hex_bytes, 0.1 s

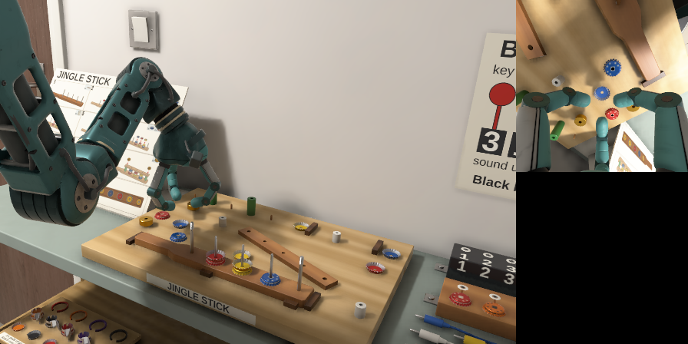R -129 346 780, 0 100 -1, -100 0 7, 37, tips 0 -27 137, 23 13 136, -23 13 136. Base. Camera 414, 2 33 95, 100 -5 0

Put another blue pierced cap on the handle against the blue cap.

7F9805837800800800BF0800800800800800800800800800800800800
